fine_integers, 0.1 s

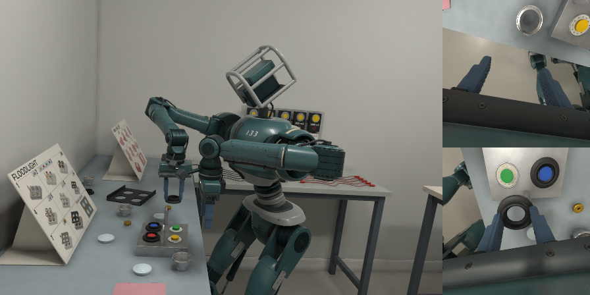R 385 -10 143, 0 3 -100, 95 -31 -1, 41. L 410 257 171, 0 -1 -100, -39 -92 1, 74. Base. Camera 919 1067 574, -54 -82 -20, -84 54 9
38546,-1020,14272,-25259,-18264,-273,4059,40988,25747,17145,30698,-6257,-22,7439,0,0,0

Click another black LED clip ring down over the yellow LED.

40343,4212,13680,-25322,-18325,-201,3070,40978,25745,17122,30688,-6256,-26,7439,-9,-16,-1
